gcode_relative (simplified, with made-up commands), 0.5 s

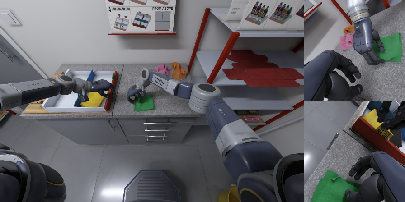R 570 110 37, -1 -9 -100, 3 100 -9, 28, tips 15 26 124, 24 68 125, 6 68 125, -10 40 66, -21 39 60. L 554 247 121, 16 -19 -97, -62 74 -24, 9, tips 15 -35 124, 24 -59 125, 6 -59 126, -10 -40 66, -22 -39 59. Base. Head 0 52. Camera 110 2 633, 61 0 -79, 0 -100 0

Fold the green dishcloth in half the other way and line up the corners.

T1 G91 G1 X0.3 Y-1.8 Z-18.4 A0.0 B0.0 C0.0 S27.6
